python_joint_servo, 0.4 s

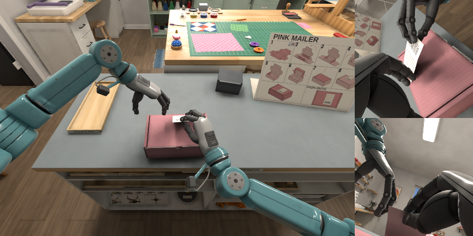R joints 26 32 -61 118 112 41 -72, 492 -23 943, 75 51 -42, 50 -2 87, 0, tips 16 41 124, 21 52 125, 4 53 125. L joints 74 26 -57 79 85 -81 -41, 546 94 935, 0 7 -100, -8 99 7, 78, tips 15 0 125, 21 -93 125, 4 -94 126. Torso joints 278. Base. Head 0 48. Camera 159 0 1331, 67 0 -74, 0 -100 0
right.servo_j([0.455, 0.559, -1.057, 2.051, 1.957, 0.719, -1.254])
right.gripper.move(0.000)
right.move_thumb(0.016, 0.041, 0.124)
right.move_index(0.021, 0.052, 0.125)
right.move_middle(0.004, 0.053, 0.125)
left.servo_j([1.296, 0.456, -0.993, 1.382, 1.489, -1.407, -0.718])
left.gripper.move(0.078)
left.move_thumb(0.015, 0.000, 0.125)
left.move_index(0.021, -0.093, 0.125)
left.move_middle(0.004, -0.094, 0.126)
torso.move(0.278)
base.move(0.000, 0.000, 0.000)
head.move(0.000, 0.839)

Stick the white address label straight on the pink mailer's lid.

right.servo_j([0.410, 0.561, -1.069, 2.031, 1.862, 0.722, -1.188])
right.move_thumb(0.016, 0.047, 0.122)
right.move_index(0.021, 0.047, 0.123)
right.move_middle(0.004, 0.051, 0.124)
left.servo_j([1.296, 0.456, -0.993, 1.381, 1.490, -1.408, -0.720])
left.move_thumb(0.015, 0.000, 0.124)
left.move_middle(0.004, -0.094, 0.125)
